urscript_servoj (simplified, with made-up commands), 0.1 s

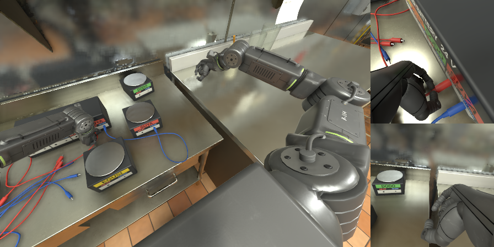R joints 57 79 -52 104 77 -48 56, 559 -357 211, 21 50 -84, 94 -34 3, 10, tips 14 24 90, 15 55 91, 5 36 63, -8 34 55, -18 32 50. L joints 87 25 -112 75 72 -65 161, 632 139 23, 37 -44 -82, 1 -88 47, 0, tips 15 -32 90, 17 -46 92, 5 -36 57, -8 -34 51, -17 -33 46. Torso joints 788. Base. Head -30 51. Camera 116 -39 553, 54 -32 -78, -51 -86 0
right: servoj([0.9883, 1.3713, -0.9024, 1.8107, 1.3464, -0.8378, 0.9811])
right: rq_move(224)
right: set_thumb([0.014, 0.024, 0.090])
right: set_index([0.015, 0.055, 0.091])
right: set_middle([0.005, 0.036, 0.063])
right: set_ring([-0.008, 0.034, 0.055])
right: set_little([-0.018, 0.032, 0.050])
left: servoj([1.5209, 0.4317, -1.9598, 1.3028, 1.2519, -1.1363, 2.8117])
left: rq_move(255)
left: set_thumb([0.015, -0.032, 0.090])
left: set_index([0.017, -0.046, 0.092])
left: set_middle([0.005, -0.036, 0.057])
left: set_ring([-0.008, -0.034, 0.051])
left: set_little([-0.017, -0.033, 0.046])
set_torso([0.788])
set_base([0.000, 0.000, 0.0000])
set_head([-0.5303, 0.8941])

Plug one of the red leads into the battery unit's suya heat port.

right: servoj([0.9897, 1.3617, -0.9038, 1.7986, 1.3460, -0.8402, 0.9750])
right: rq_move(225)
right: set_thumb([0.014, 0.023, 0.090])
right: set_middle([0.005, 0.037, 0.063])
left: servoj([1.5098, 0.4051, -1.9500, 1.2393, 1.2655, -1.1286, 2.7725])
left: rq_move(253)
left: set_thumb([0.015, -0.040, 0.085])
left: set_index([0.017, -0.037, 0.086])
left: set_middle([0.005, -0.036, 0.055])
left: set_ring([-0.009, -0.034, 0.050])
left: set_little([-0.017, -0.033, 0.044])
set_base([0.000, 0.000, -0.0003])
